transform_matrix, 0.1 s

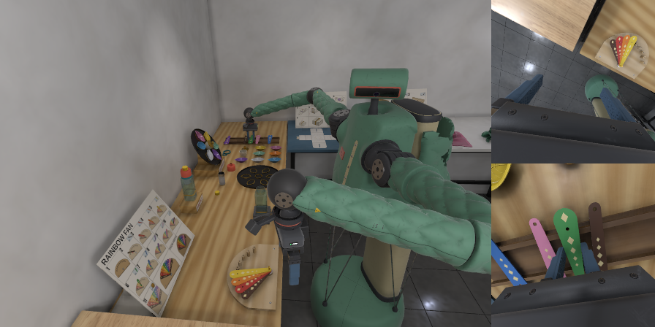R 498 -965 30, 0 0 -100, 97 -23 0, 30. L 556 613 383, 0 0 -100, 0 -100 0, 110. Base. Camera 668 1115 934, -5 -88 -47, -99 9 -7
right matrix: 0.230 0.973 -0.002 0.498 0.973 -0.230 -0.001 -0.965 -0.002 -0.002 -1.000 0.030; gripper: 0.030
left matrix: 1.000 0.000 -0.002 0.556 0.000 -1.000 0.002 0.613 -0.002 -0.002 -1.000 0.383; gripper: 0.110
base: 0.000 0.000 0.000

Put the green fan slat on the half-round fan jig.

right matrix: 0.230 0.973 0.000 0.499 0.973 -0.230 -0.002 -0.965 -0.002 0.000 -1.000 0.041; gripper: 0.027
left matrix: 1.000 0.000 0.000 0.556 0.000 -1.000 0.001 0.613 0.000 -0.001 -1.000 0.383
